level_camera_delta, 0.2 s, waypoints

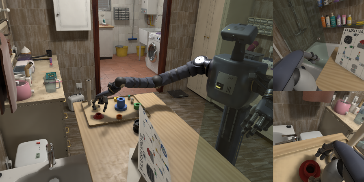R -214 671 1216, -14 92 -36, -93 0 37, 52, tips 15 13 124, 24 80 125, 6 80 125, -10 40 66, -21 39 60. L 427 434 677, -48 88 -3, 37 23 90, 92, tips 15 7 124, 23 -100 126, 6 -100 125, -10 -40 66, -21 -40 60. Base. Camera 727, 2 40 92, 100 -4 0

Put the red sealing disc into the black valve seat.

R499507497500500500499t500500500i500499500m500501500r500500500l500500500 L500500500500500500501t500500500i500499500m500500500r500500500l500500500 B500500500
